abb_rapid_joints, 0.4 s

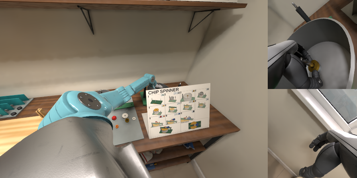R joints 24 78 3 129 65 -92 49, 411 -402 283, 0 0 -100, 97 -26 0, 60, tips 15 9 125, 24 84 126, 6 84 125. L joints 45 39 -14 54 49 -58 -17, 600 481 39, 0 0 -100, -100 3 0, 15, tips 17 -26 107, 17 -67 108, 6 -44 65. Torso joints 358. Base. Head 58 38. Camera 97 73 577, 42 67 -61, 85 -53 0
T_ROB_R: MoveAbsJ [24.4,77.7,3.3,128.8,65.2,-92.2,49.3], vmax, fine, tool0;
T_ROB_R: g_MoveTo 60.0;
T_ROB_R: Set_thumb [14.8,8.9,124.7];
T_ROB_R: Set_index [23.6,83.9,125.9];
T_ROB_R: Set_middle [6.3,84.1,125.3];
T_ROB_L: MoveAbsJ [45.1,38.6,-14.2,53.9,48.5,-57.6,-16.6], vmax, fine, tool0;
T_ROB_L: g_MoveTo 15.2;
T_ROB_L: Set_thumb [17.2,-25.5,106.7];
T_ROB_L: Set_index [17.3,-67.1,108.1];
T_ROB_L: Set_middle [6.2,-44.4,64.8];
Set_torso [357.8];
Set_base [0.0,0.0,0.0];
Set_head [58.0,37.6];

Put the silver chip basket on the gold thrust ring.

T_ROB_R: g_MoveTo 59.9;
T_ROB_R: Set_thumb [14.9,8.9,124.7];
T_ROB_R: Set_index [23.5,83.5,125.9];
T_ROB_R: Set_middle [6.2,83.6,125.3];
T_ROB_L: g_MoveTo 19.1;
T_ROB_L: Set_thumb [17.2,-23.3,106.8];
T_ROB_L: Set_index [17.3,-69.2,108.2];
T_ROB_L: Set_middle [6.2,-43.4,68.8];
Set_head [57.9,37.6];
